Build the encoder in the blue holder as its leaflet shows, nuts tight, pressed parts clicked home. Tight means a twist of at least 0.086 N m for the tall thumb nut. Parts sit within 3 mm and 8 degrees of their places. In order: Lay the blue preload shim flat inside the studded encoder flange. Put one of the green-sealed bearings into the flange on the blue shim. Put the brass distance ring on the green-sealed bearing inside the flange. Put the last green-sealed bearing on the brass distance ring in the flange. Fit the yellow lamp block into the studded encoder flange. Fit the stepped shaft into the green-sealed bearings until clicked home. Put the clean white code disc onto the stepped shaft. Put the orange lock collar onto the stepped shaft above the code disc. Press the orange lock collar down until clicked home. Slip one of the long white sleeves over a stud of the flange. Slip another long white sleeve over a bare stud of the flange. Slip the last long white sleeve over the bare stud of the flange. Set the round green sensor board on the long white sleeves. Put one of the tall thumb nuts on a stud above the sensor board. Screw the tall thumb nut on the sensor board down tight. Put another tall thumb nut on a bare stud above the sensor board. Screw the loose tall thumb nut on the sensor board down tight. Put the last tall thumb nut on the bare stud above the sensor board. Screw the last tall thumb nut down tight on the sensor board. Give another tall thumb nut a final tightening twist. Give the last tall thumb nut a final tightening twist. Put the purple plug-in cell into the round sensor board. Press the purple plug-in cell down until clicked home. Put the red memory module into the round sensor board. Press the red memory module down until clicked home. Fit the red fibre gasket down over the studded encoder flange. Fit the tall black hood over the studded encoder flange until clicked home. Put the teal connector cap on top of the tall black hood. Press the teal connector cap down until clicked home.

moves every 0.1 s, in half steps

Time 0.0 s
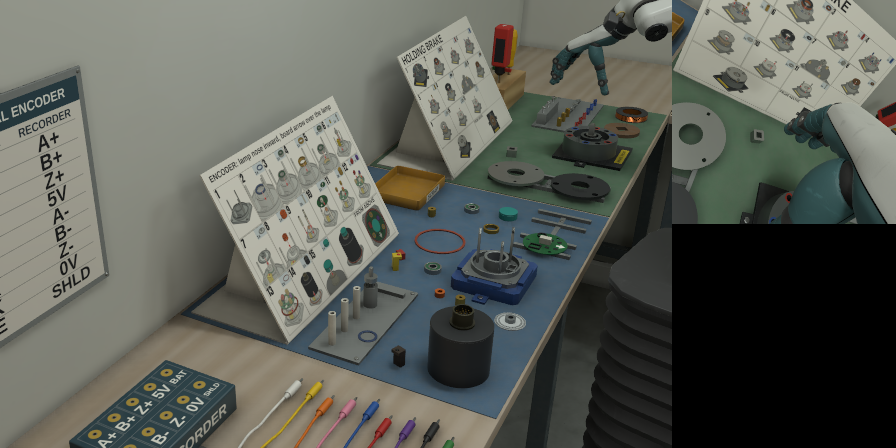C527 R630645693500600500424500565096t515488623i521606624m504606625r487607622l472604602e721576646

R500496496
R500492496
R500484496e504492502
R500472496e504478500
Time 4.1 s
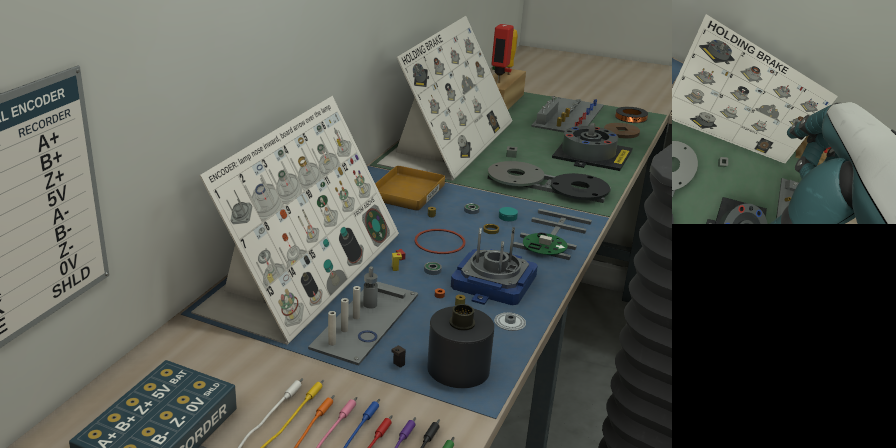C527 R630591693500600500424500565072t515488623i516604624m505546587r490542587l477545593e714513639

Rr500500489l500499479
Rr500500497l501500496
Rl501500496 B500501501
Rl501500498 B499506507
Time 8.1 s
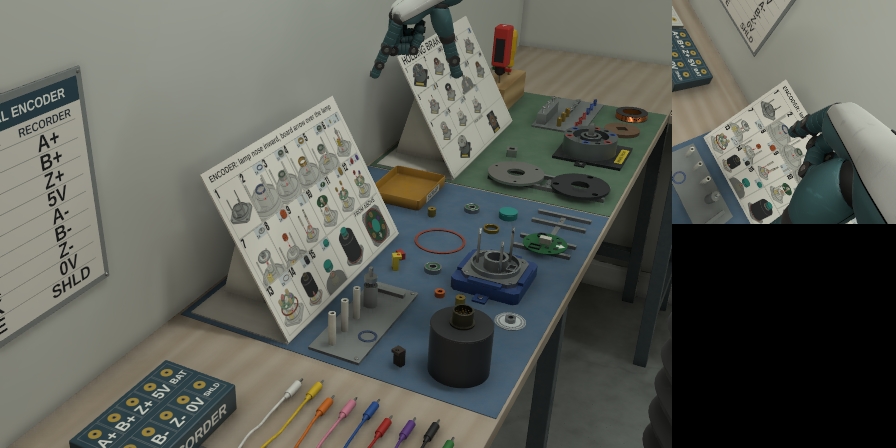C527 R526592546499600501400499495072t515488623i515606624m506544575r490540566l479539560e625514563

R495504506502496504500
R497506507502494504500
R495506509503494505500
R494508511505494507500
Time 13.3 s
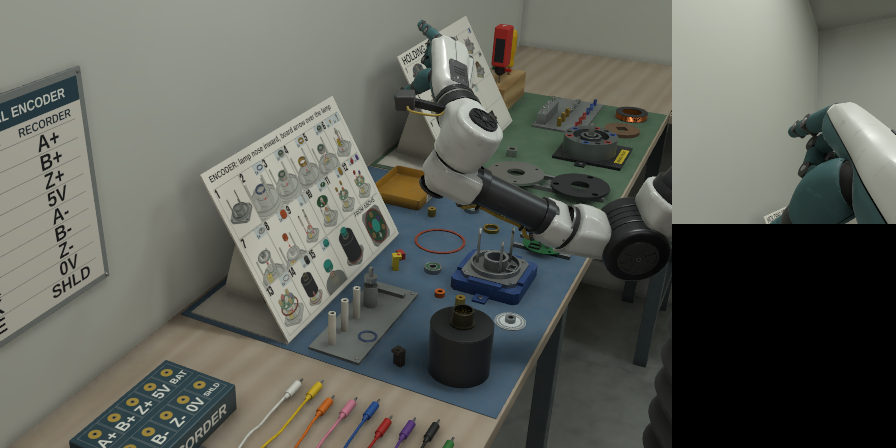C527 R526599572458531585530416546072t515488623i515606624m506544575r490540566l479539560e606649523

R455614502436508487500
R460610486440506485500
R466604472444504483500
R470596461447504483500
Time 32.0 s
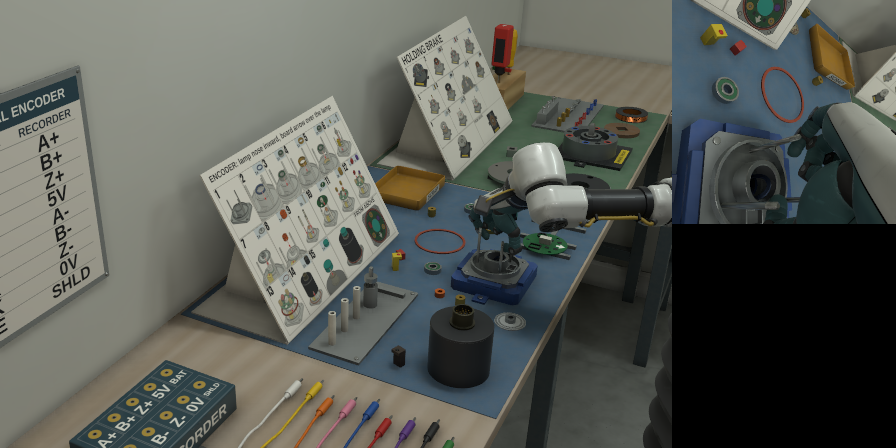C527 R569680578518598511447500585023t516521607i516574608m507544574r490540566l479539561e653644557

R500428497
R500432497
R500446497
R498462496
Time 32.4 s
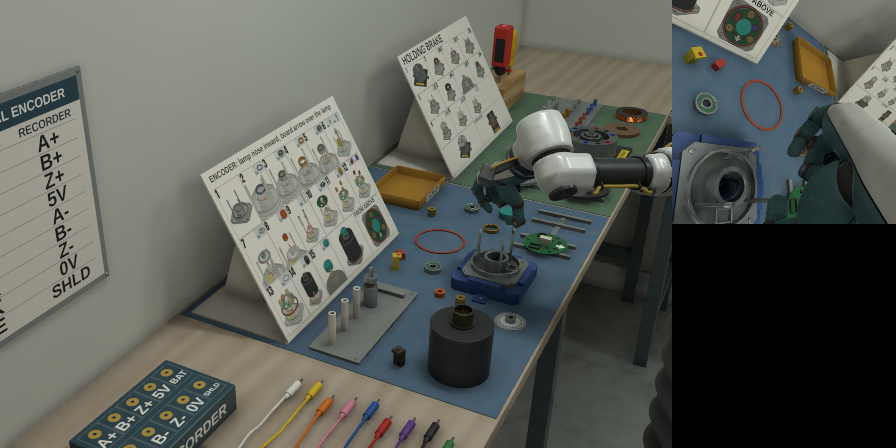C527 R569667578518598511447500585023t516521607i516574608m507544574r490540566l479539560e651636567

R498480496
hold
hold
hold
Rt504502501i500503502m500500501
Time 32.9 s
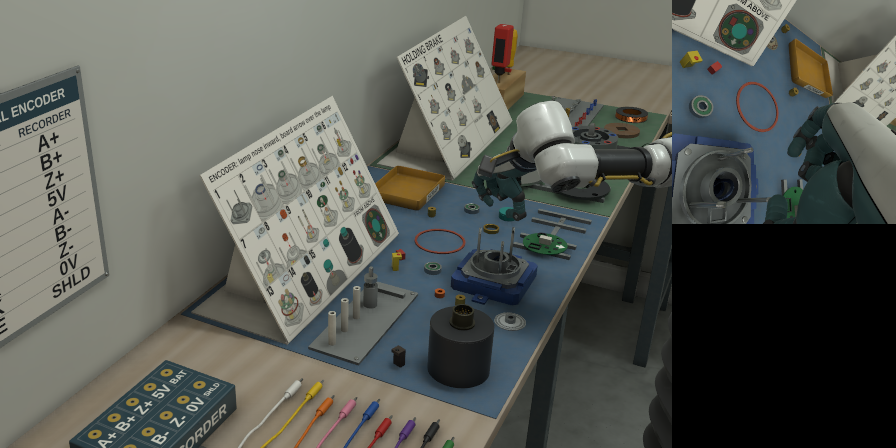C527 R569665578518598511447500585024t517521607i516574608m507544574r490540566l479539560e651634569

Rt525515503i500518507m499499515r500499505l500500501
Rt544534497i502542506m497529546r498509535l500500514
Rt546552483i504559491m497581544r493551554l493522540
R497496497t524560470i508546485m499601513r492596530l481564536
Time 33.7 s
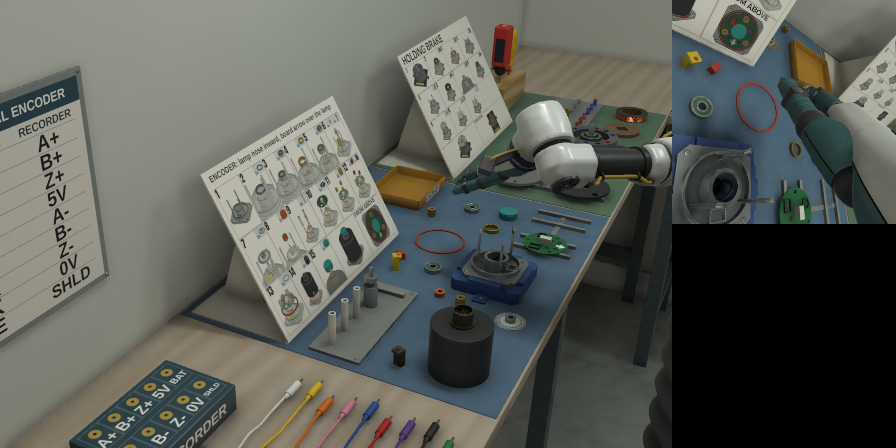C527 R569665578518598511447500585028t561602574i526641599m504647608r483638604l457617590e651634569

Rt492489514i503485513m500420513r503446517l503483510
Rt483483517i502474519m501397472r506406490l513440509
Rt477481513i502480513m501424444r507414450l520422477
Rt482487506m501471450r504455443l515443454
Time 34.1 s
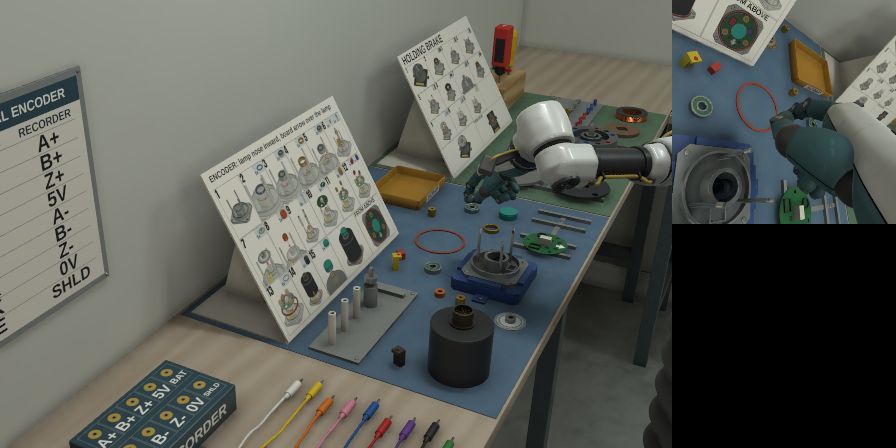C527 R569665578518598511447500585000t539583593i529616618m505539579r489538581l473543586e651634569

Rt489495502i500492504l509480460
Rt497497502m500500493r500500491l503499482
Rt500498501m500501495r500501494l501501495
Rt500498500m500502495l500501497
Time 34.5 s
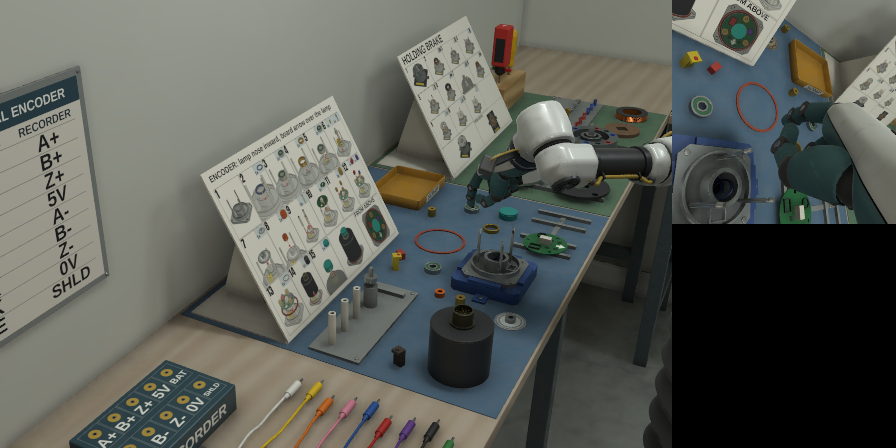C527 R569665578518598511447500585000t533579595i529610621m505539566r490537561l478537556e651634569

Rm500501497r500500498
Rr500501499l500500499
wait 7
B500500495
B499500481
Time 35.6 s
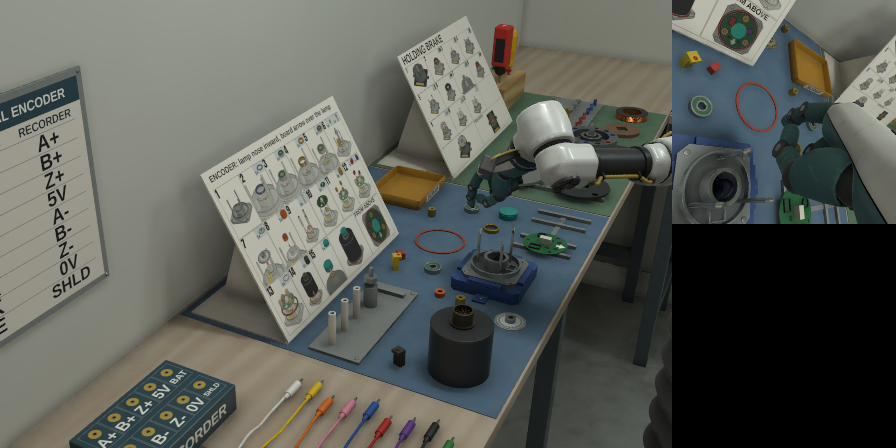C527 R569665578518598511448500585000t533578594i529610621m505540564r490538559l478538555e651634569

B498499463
B497498451
B497498449
B498499459
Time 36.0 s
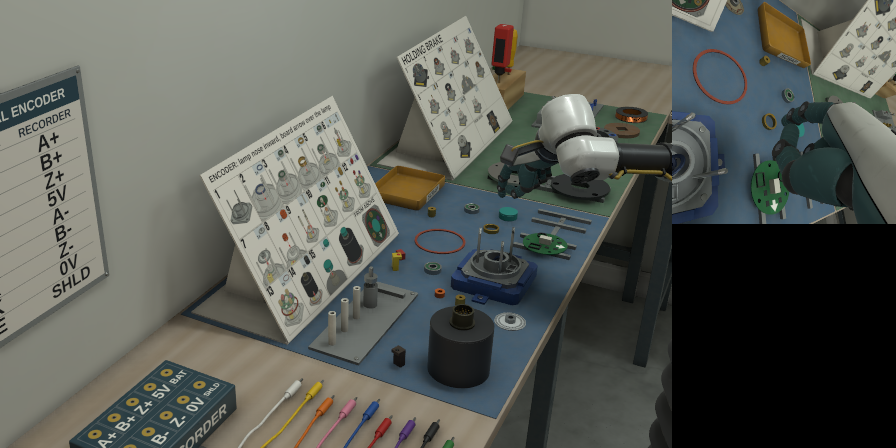C527 R583665587520598509458500591000t533578594i529610621m505540564r490538559l478538555e666634569

B499500477
hold
hold
hold
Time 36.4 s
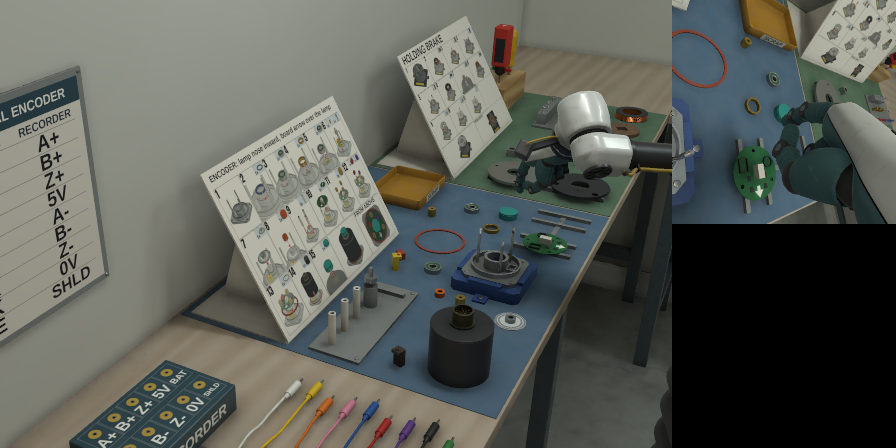C527 R591665590520598508463500593000t533578594i529610621m505540564r490538559l478538555e670634567

hold
hold
hold
hold
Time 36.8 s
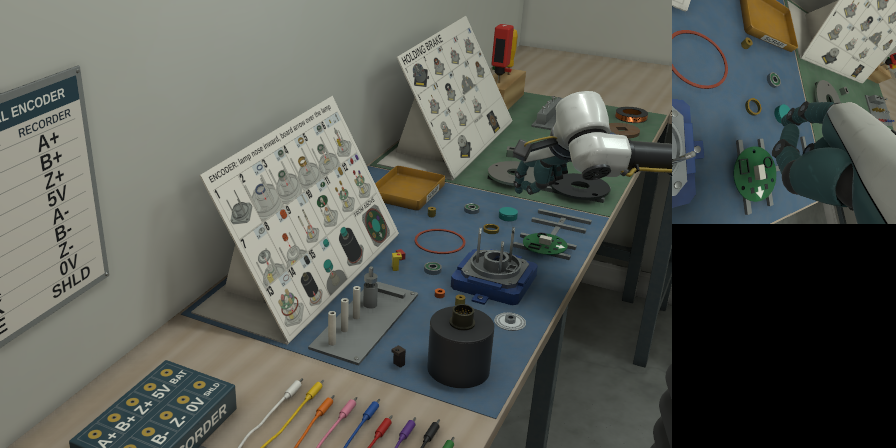C527 R591665591520598508463500593000t533578594i529610621m505540564r490538559l478538555e670634568

hold
R496498498499498497500
R496496500492486486500
R496496503486470472500
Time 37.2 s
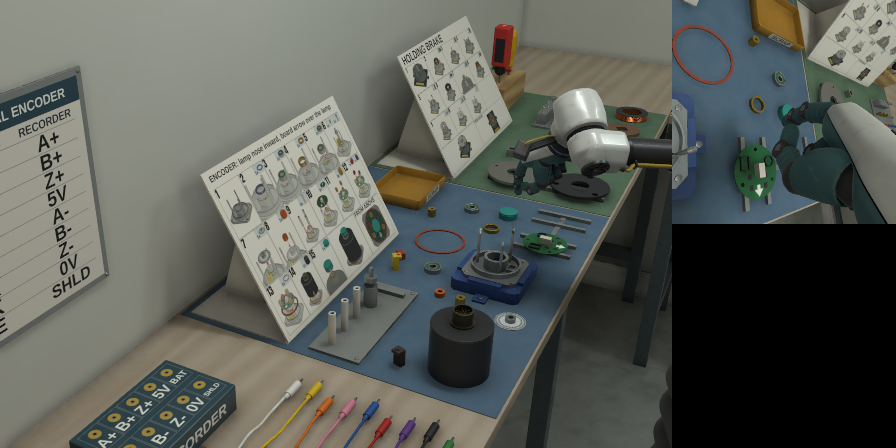C527 R591665591526596506457506590000t533578594i529610621m505540564r490538559l478538555e669632569

R495494504477452460500
R494496503468440455500
R492492502463432455500
R489494503462430461500
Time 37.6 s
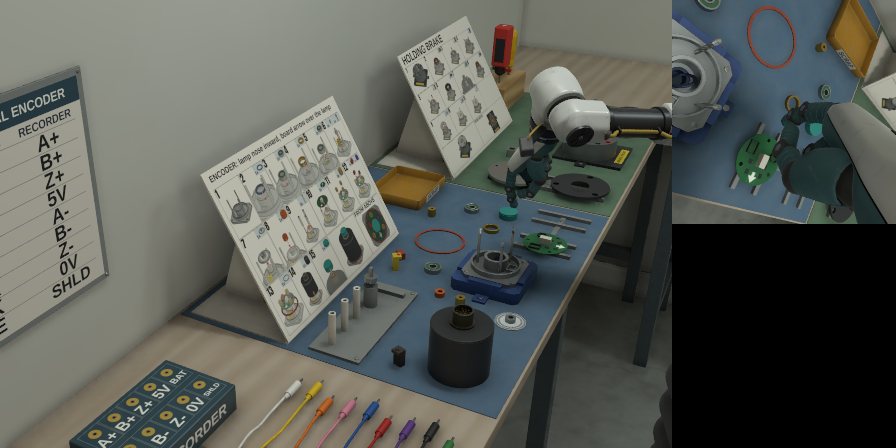C527 R592664592553585503431541559000t533578594i529610621m505540564r490538559l478538555e664623579

R489494503458426468500
R487492502456424476500
R483490502456422485500
R480492503455424494500
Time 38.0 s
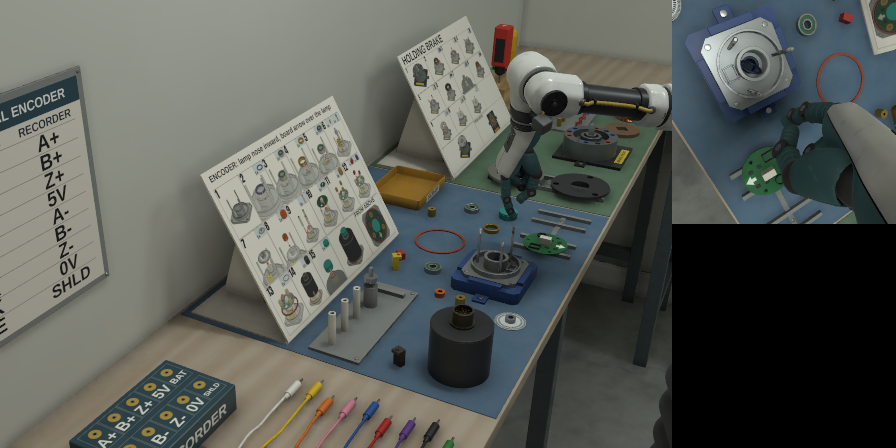C527 R589663593563577511422563501000t533578594i529610621m505540564r490538559l478538555e657619582

R477492501455424503500
R470492500456422510500
R467492498455424519500
R463496496458426527500
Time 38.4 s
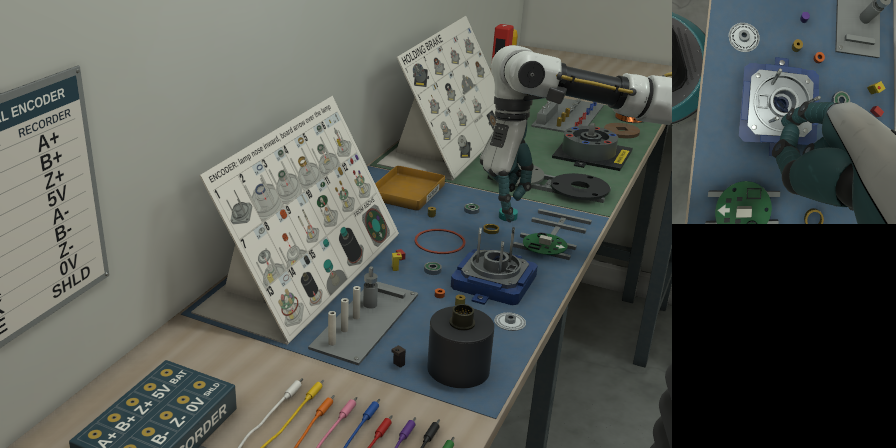C527 R582662594548586515433547442000t533578594i529610621m505540564r490538559l478538555e650618583

R459500496459428537500
R454504493462430543500
R454508493467440548500
R456514492472448546500
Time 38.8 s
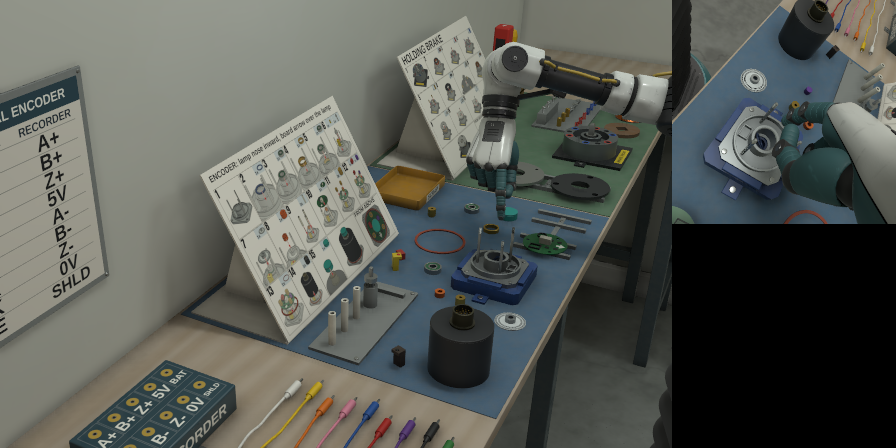C527 R572664592514599506460511409000t533578594i529610621m505540564r490538559l478538555e645618582

R469520494481464535500
R482522495491480520500
R493512496497492510500
hold
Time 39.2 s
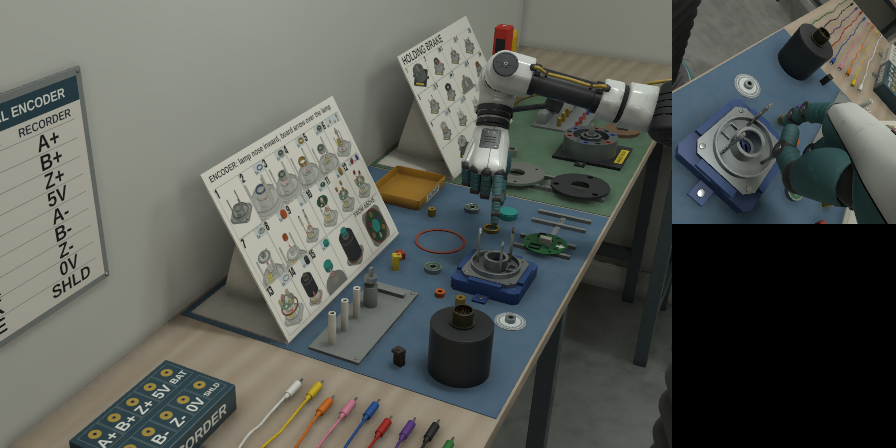C527 R567668592500600500472500404000t533578594i529610621m505540564r490538559l478538555e641621580

hold
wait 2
R503498499
R505498498
R505496498
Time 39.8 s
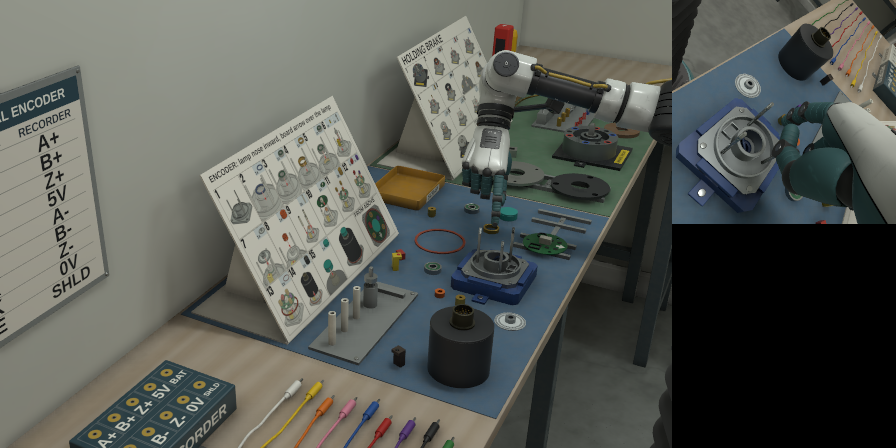C527 R568668592500600500472500404000t533578594i529610621m505540564r490538559l478538555e642620580

hold
hold
hold
R500510496
R500524496
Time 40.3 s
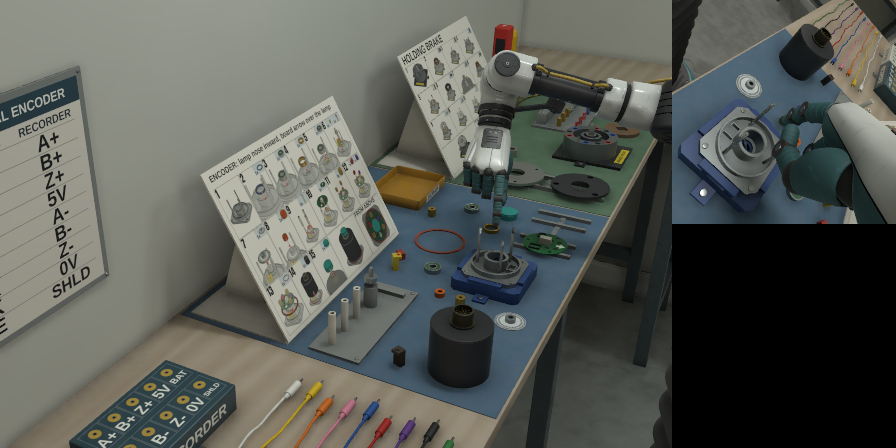C527 R568669592500600500472500404000t533578594i529610621m505540564r490538559l478538555e642621580

R500534496
R501532498
R499530497
R501530498
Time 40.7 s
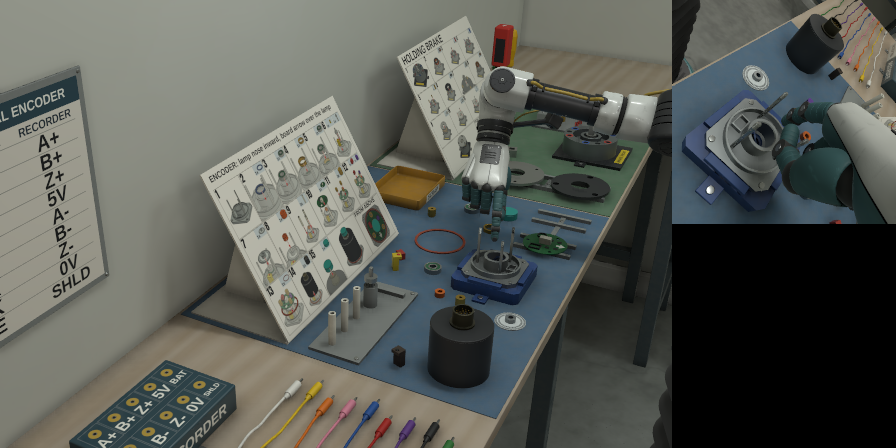C527 R568676592500600500472500404000t533578594i529610621m505540564r490538559l478538555e640624577

R500532496
R502530496501500498500
R502516496
hold
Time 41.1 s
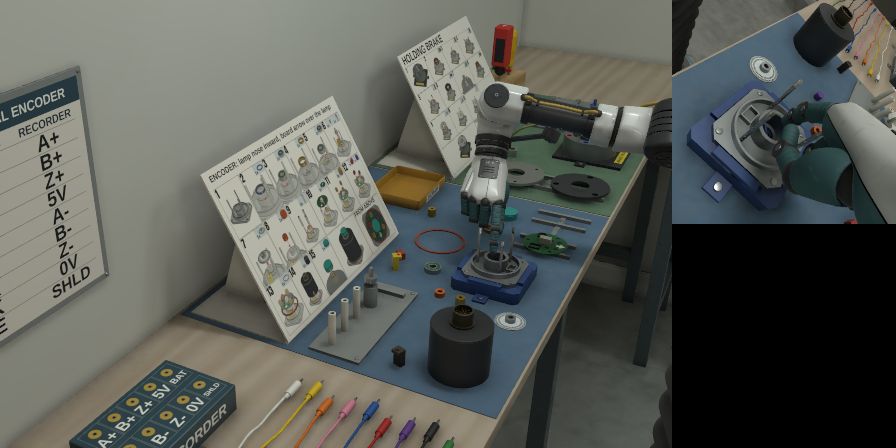C527 R568683591501600500472500404000t533578594i529610621m505540564r490538559l478538555e638627575

R501496498
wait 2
R501500498
R501504498
R501506498
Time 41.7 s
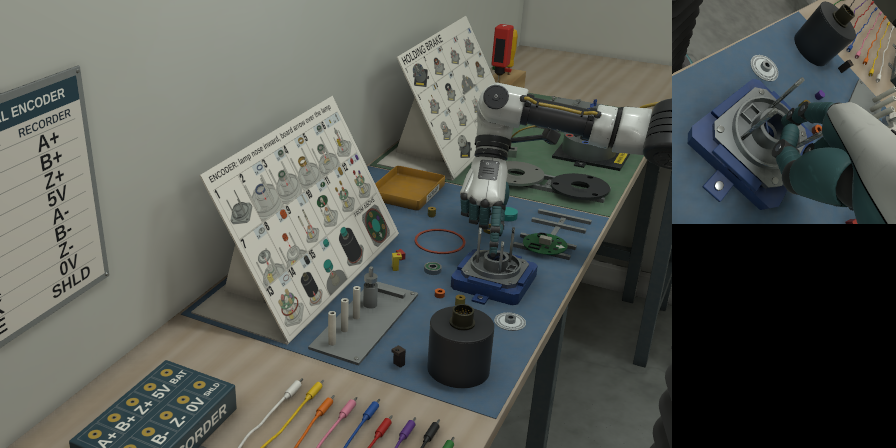C527 R568683592501600500472500404000t533578594i529610621m505540564r490538559l478538555e638627574

R501506498
R499506497
R499506497
R502504496
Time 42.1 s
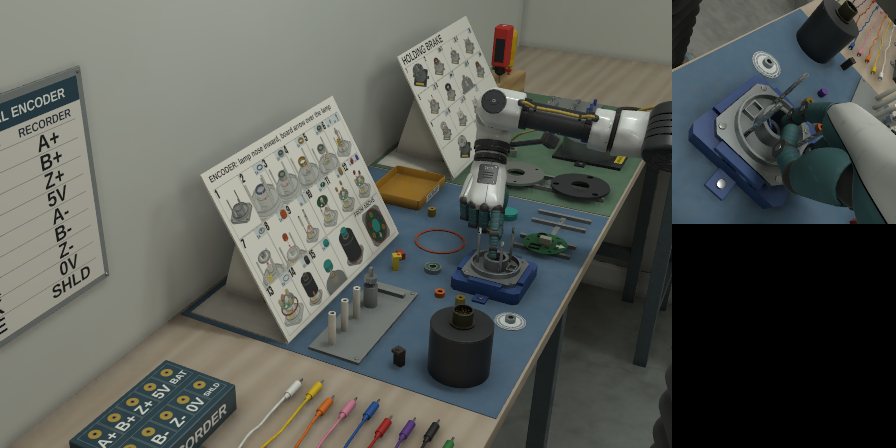C527 R568685592501600500472500404000t533578594i529610621m505540564r490538559l478538555e637628573

R504504497
R505500498
R506498501
R508496502
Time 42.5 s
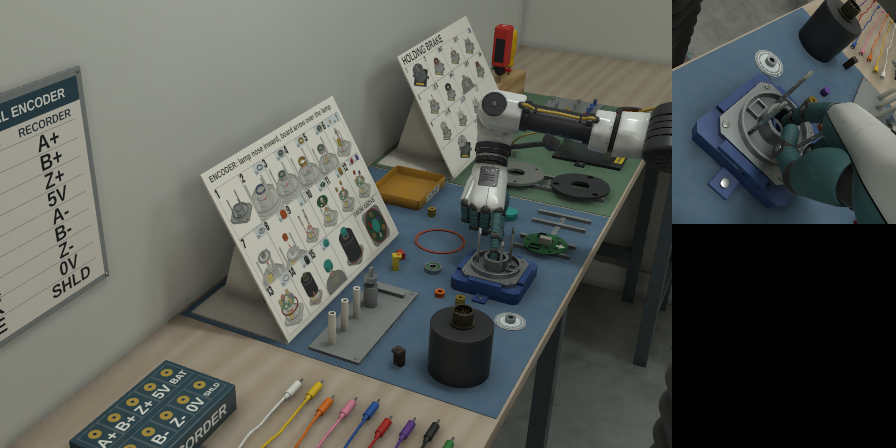C527 R569686592500600500472500404000t533578594i529610621m505540564r490538559l478538555e638628573

R511496501
R511496501
R509498500
R509498500
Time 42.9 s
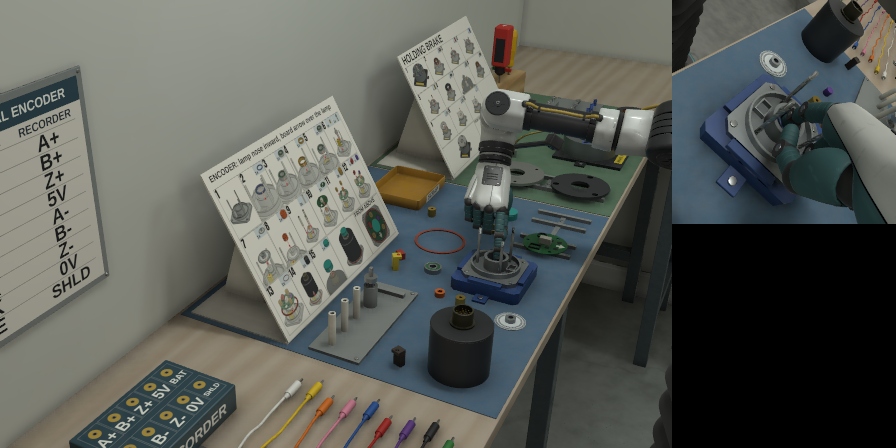C527 R570686593501600500472500404000t533578594i529610621m505540564r490538559l478538555e639628574

R507498499
R504496497
R497492496
R497488496
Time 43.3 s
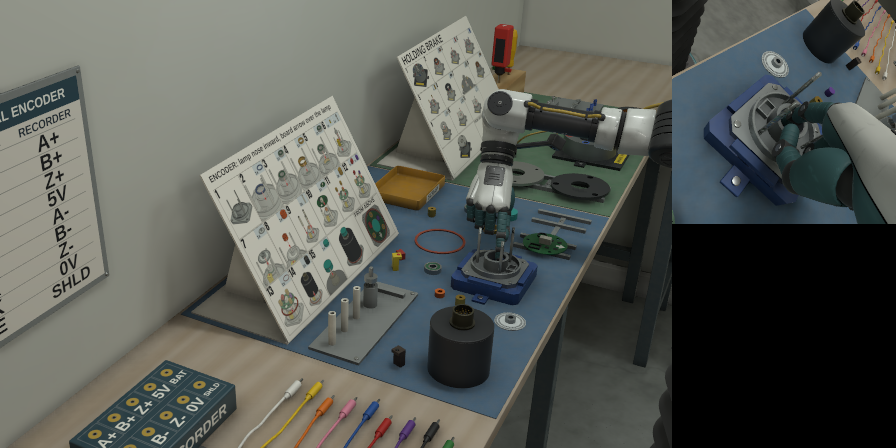C527 R571686593501600500472500404000t533578594i529610621m505540564r490538559l478538555e640627575

R496488495
hold
hold
hold
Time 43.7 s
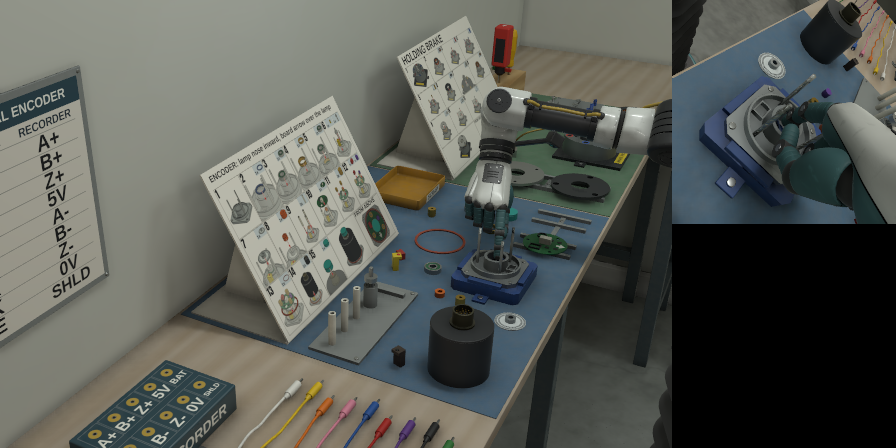C527 R570685593501600500472500404000t533578594i529610621m505540564r490538559l478538555e640627575

R501486498
R501474498
R502470496
R502472496
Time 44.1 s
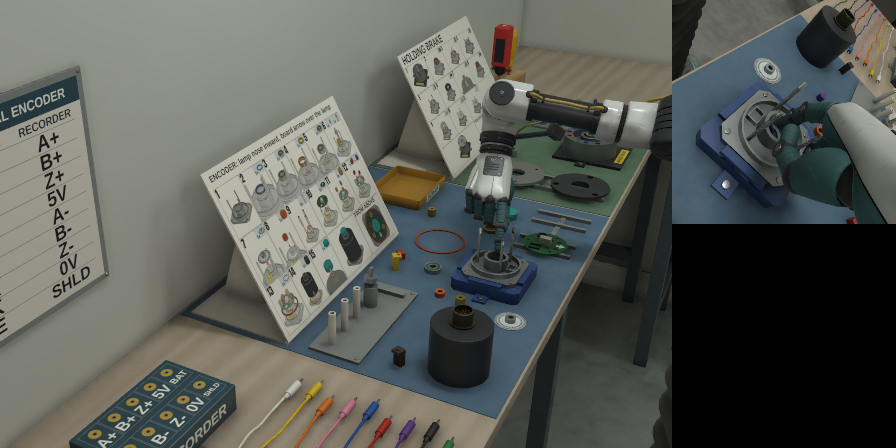C527 R570681592500600500472500404000t533578594i529610621m505540564r490538559l478538555e641626576

R502482496
R501490498
hold
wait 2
R500500496
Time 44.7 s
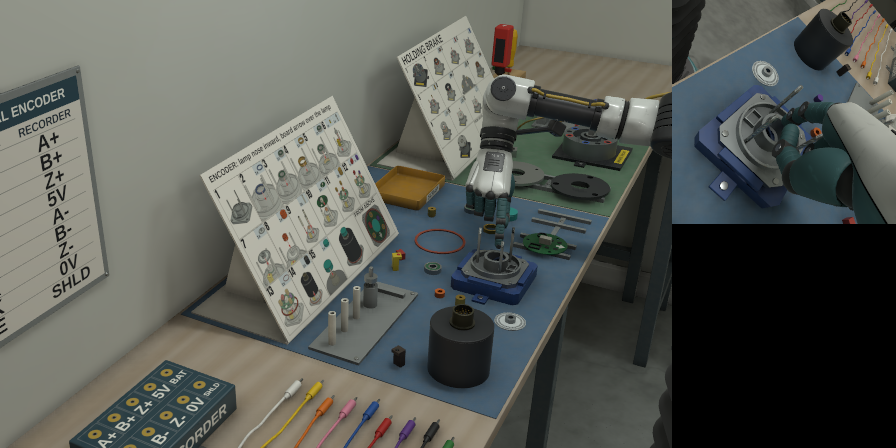C527 R570679593501600500472500404000t533578594i529610621m505540564r490538559l478538555e642625577

R498502495
R496504495
R496504495
R497506494
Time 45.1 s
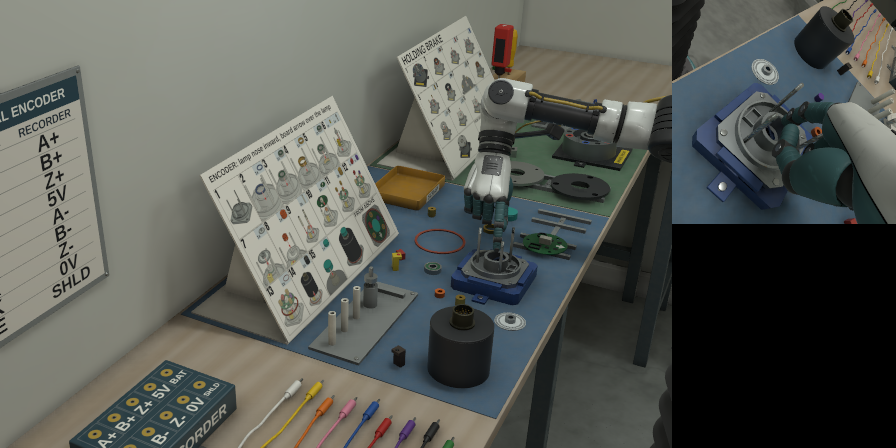C527 R570681592501600500472500404000t533578594i529610621m505540564r490538559l478538555e641626576

R497504494
R496504495
R497504496
R498504495
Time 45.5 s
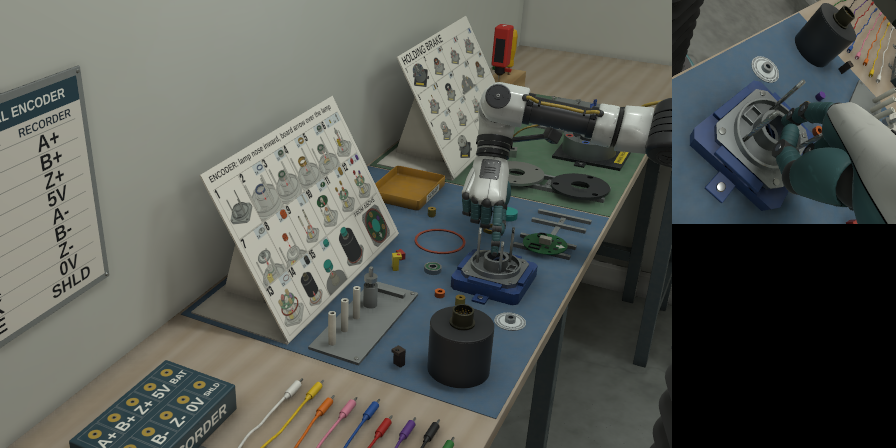C527 R569683591501600500472500404000t533578594i529610621m505540564r490538559l478538555e639627575

R498504495
R497504496
R499506497
R501506498
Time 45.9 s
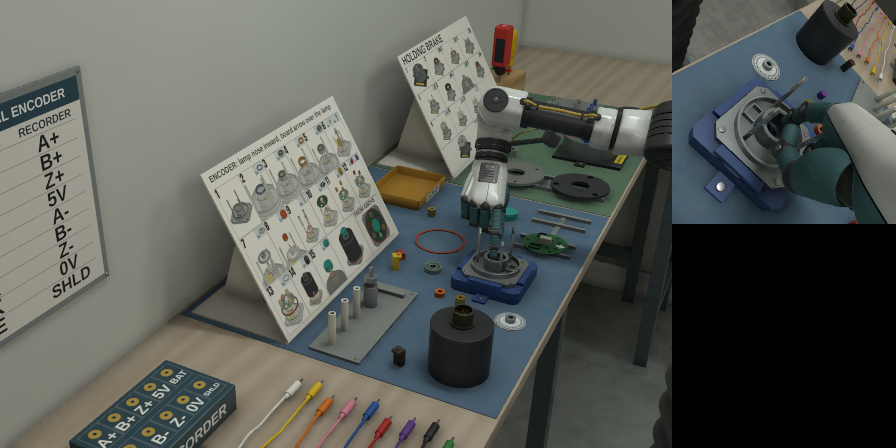C527 R568685591501600500472500404000t533578594i529610621m505540564r490538559l478538555e638628574

R502506496
R502504496
R502504496
R503502499
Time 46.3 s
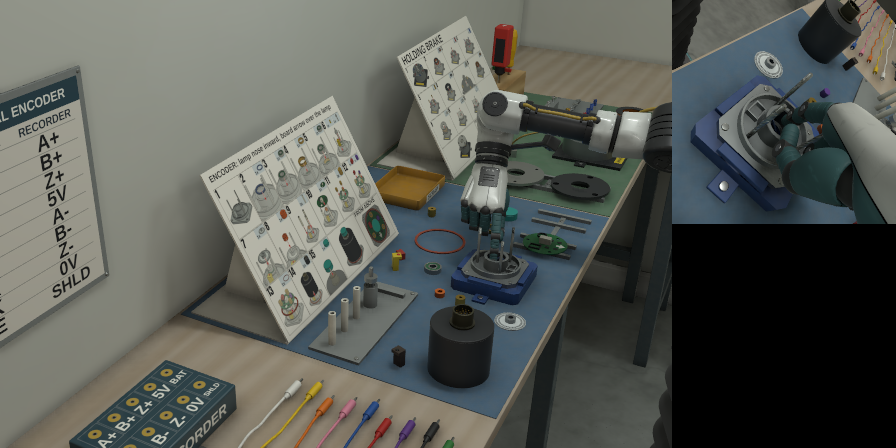C527 R569686591501600500472500404000t533578594i529610621m505540564r490538559l478538555e638629573

R505498503
R509496505
R509496505
R507496504
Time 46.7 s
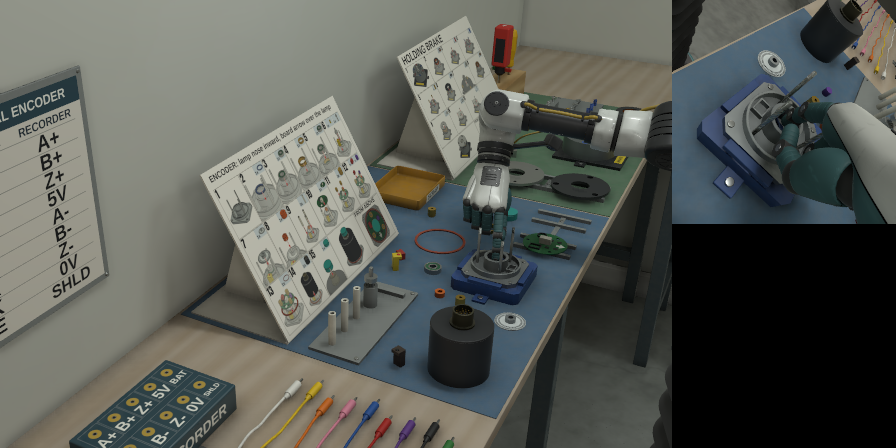C527 R570686592500600500472500404000t533578594i529610621m505540564r490538559l478538555e639628574

R507498504
R508498502
R506498501
R503494499
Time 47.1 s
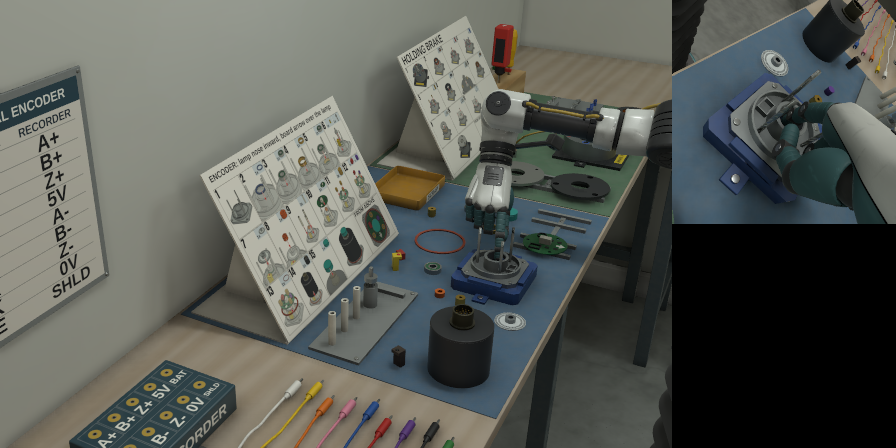C527 R571687593501600500472500404000t533578594i529610621m505540564r490538559l478538555e640627575

R499492497
R497488494
R497488494
hold
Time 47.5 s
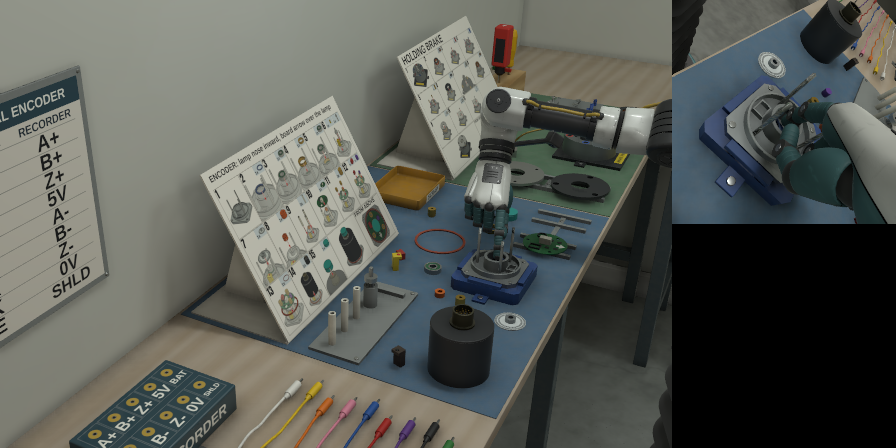C527 R570685593501600500472500404000t533578594i529610621m505540564r490538559l478538555e640627575

hold
hold
R501486498
R500474496
R502470496
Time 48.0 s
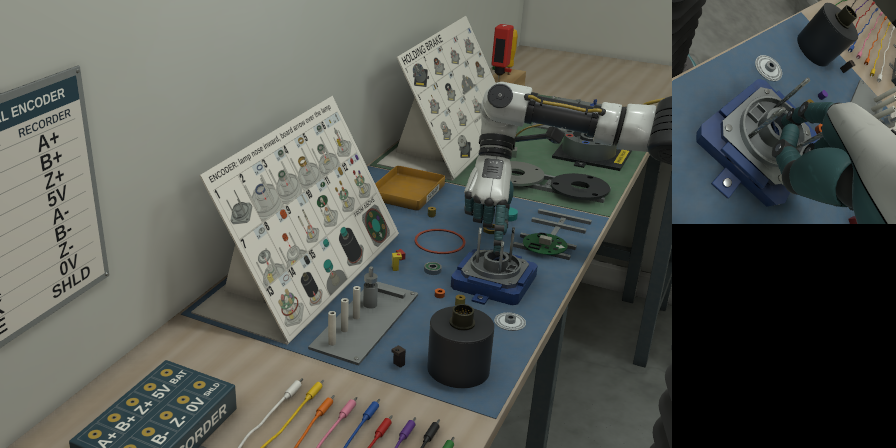C527 R570683593500600500472500404000t533578594i529610621m505540564r490538559l478538555e640626576

R502472496
R501482498
hold
hold
hold
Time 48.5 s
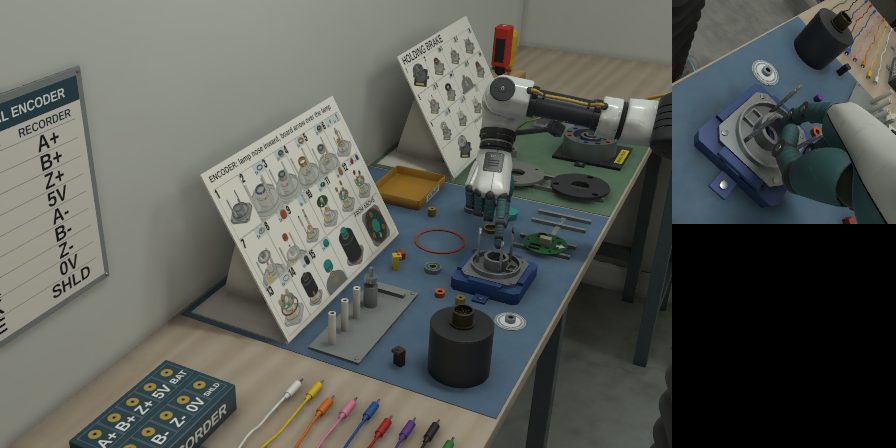C527 R570680593501600500472500404000t533578594i529610621m505540564r490538559l478538555e641625577

R502496496
R502498496
R501500498
R501504498
R501506498
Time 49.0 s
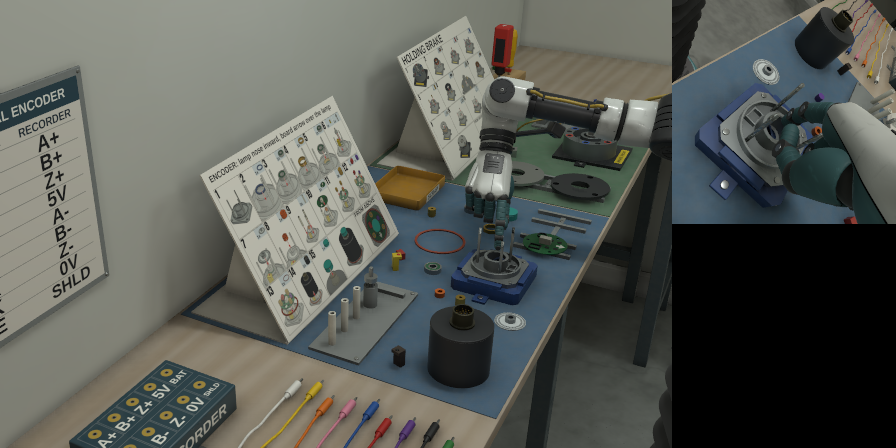C527 R570681593501600500472500404000t533578594i529610621m505540564r490538559l478538555e641625577

R501506498
R499504497
R499504497
R502504496
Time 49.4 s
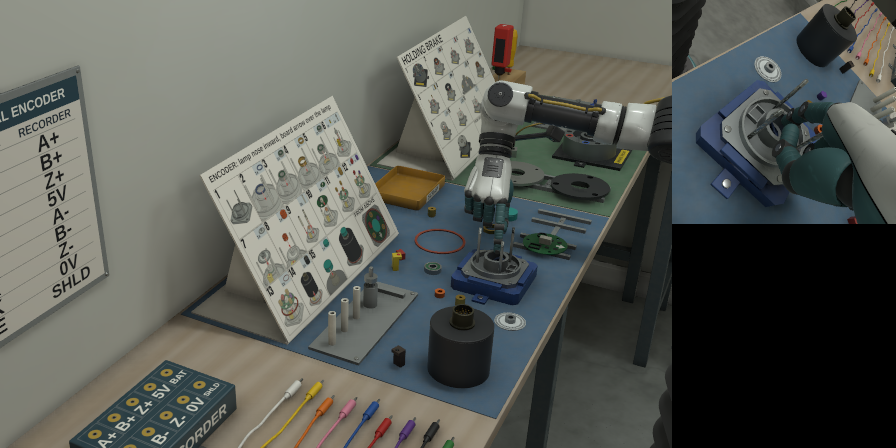C527 R570682593501600500472500404000t533578594i529610621m505540564r490538559l478538555e640626576

R502504496
R501506498
R501506498
R501506498
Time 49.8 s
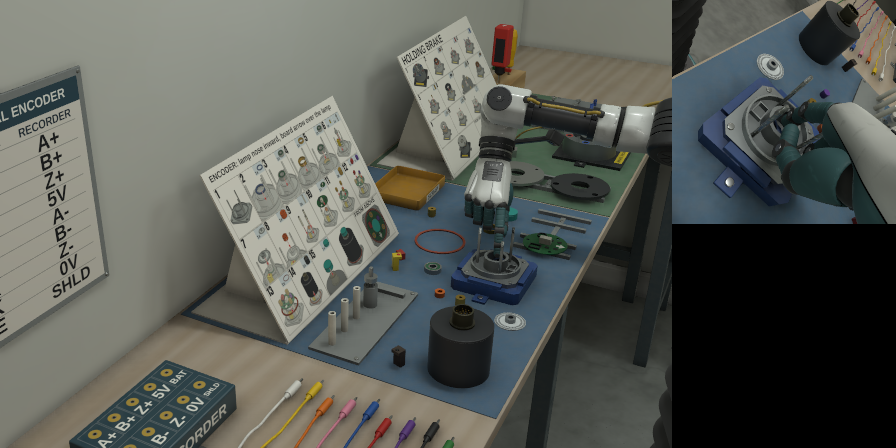C527 R570684593501600500472500404000t533578594i529610621m505540564r490538559l478538555e640627575

R501504498
R499504497
R502504496
R502506496
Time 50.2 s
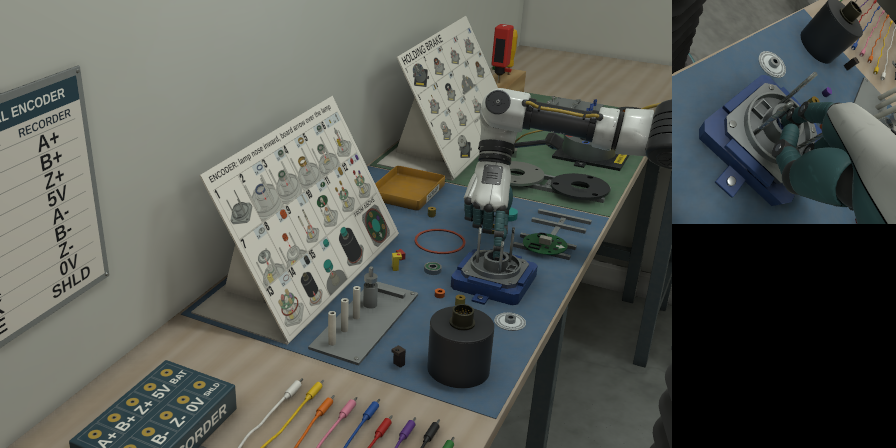C527 R570686593501600500472500404000t533578594i529610621m505540564r490538559l478538555e639627575

R501506498
R499506497
R501506498
R502506496
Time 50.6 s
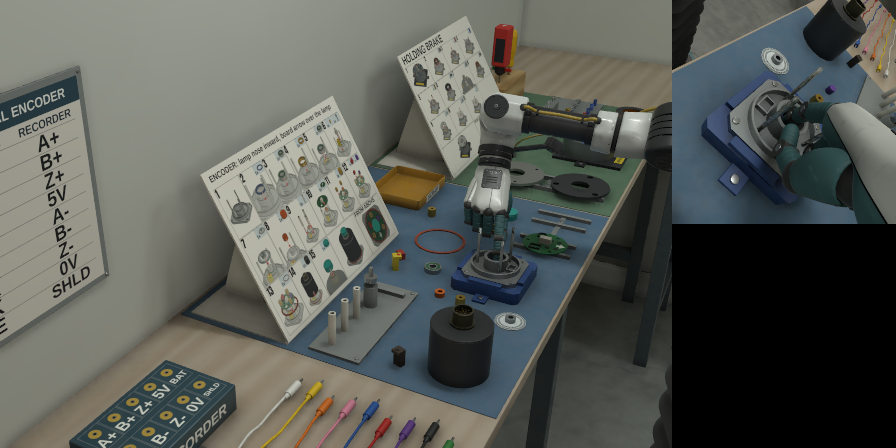C527 R570688593501600500472500404000t533578594i529610621m505540564r490538559l478538555e639628574

R501506498
R501506498
R501506498
R502506496
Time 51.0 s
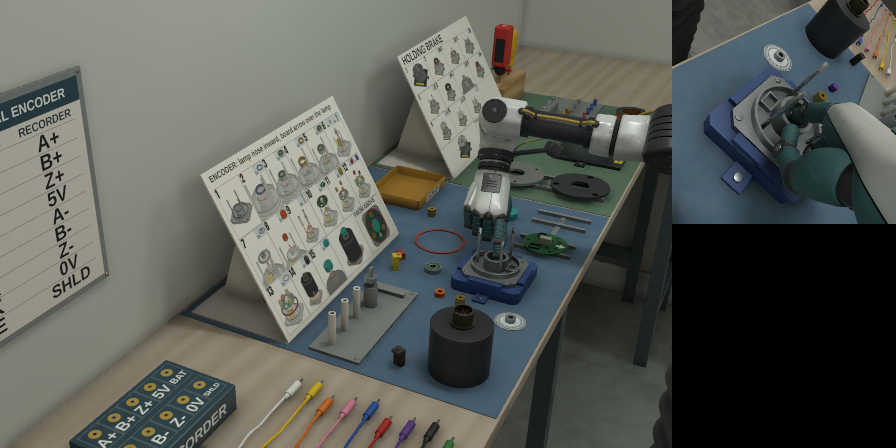C527 R570690593501600500472500404000t533578594i529610621m505540564r490538559l478538555e638629573

R502504496
R501504498
R499504497
R497500494
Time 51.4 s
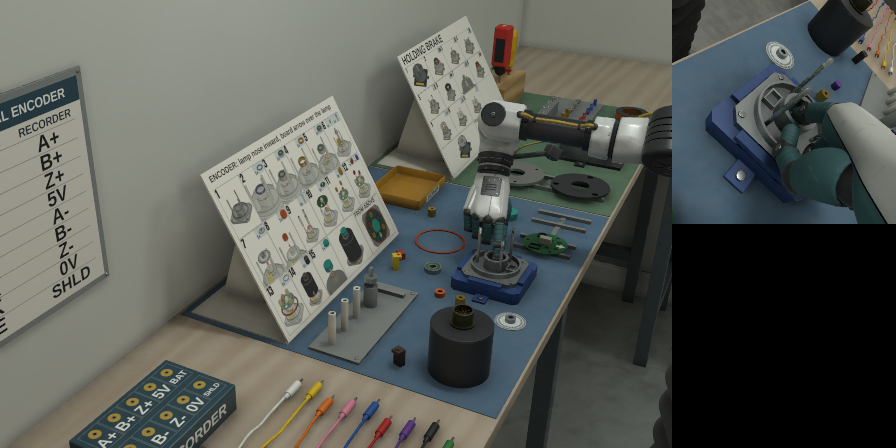C527 R570692593501600500472500404000t533578594i529610621m505540564r490538559l478538555e637630572

R495498493
R495496493
R497494494
R497492494
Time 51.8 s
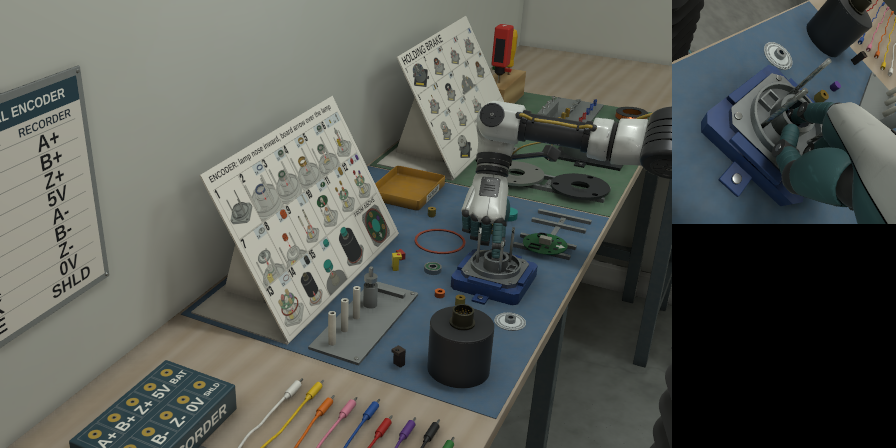C527 R569691592501600500472500404000t533578594i530608622m505540564r490538559l478538555e636630572

R497490494i499502499
R498490495i499503499
R501488498
R503488499
